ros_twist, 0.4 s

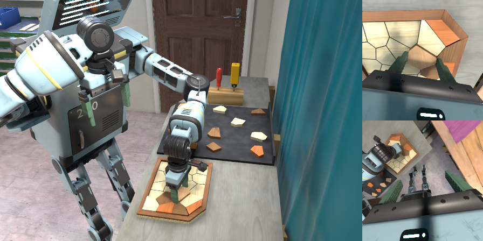R 399 -167 446, 0 0 -100, 0 -100 0, 110. L 480 14 42, 2 2 -100, 24 -97 -1, 71. Base. Camera 998 -584 877, -54 64 -55, 78 63 -3

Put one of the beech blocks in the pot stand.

right_twist: {linear: {x: 0.000, y: 0.000, z: 0.000}, angular: {x: 0.00, y: 0.00, z: 0.00}}
right_gripper: {position: 0.110}
left_twist: {linear: {x: 0.001, y: -0.005, z: -0.003}, angular: {x: 0.00, y: 0.00, z: 0.00}}
left_gripper: {position: 0.067}
cmd_vel: {linear: {x: 0.000, y: 0.000}, angular: {z: 0.000}}
